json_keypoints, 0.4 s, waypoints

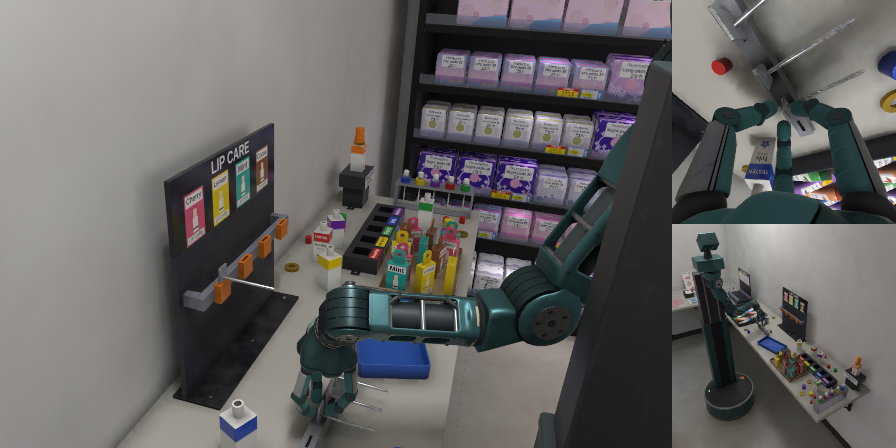R -1 438 64, 0 9 -100, -87 -49 -4, 19, tips 0 -18 153, 16 9 152, -16 9 152. Base. Camera -679 244 708, 88 23 -41, 28 -96 5
{"arm": {"points": [-0.3, 427.3, 183.4, 16.7, 447.4, 64.7, -17.7, 428.3, 63.1], "thumb": [0.0, -18.0, 152.7], "index": [15.6, 9.0, 152.5], "middle": [-15.5, 9.0, 152.4]}, "base": [0.0, 0.0, 0.000]}

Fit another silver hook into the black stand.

{"arm": {"points": [-1.3, 426.6, 183.3, 12.9, 445.3, 64.6, -14.1, 430.3, 63.1], "thumb": [0.0, -12.0, 152.8], "index": [11.6, 7.0, 152.5], "middle": [-11.5, 7.0, 152.4]}}
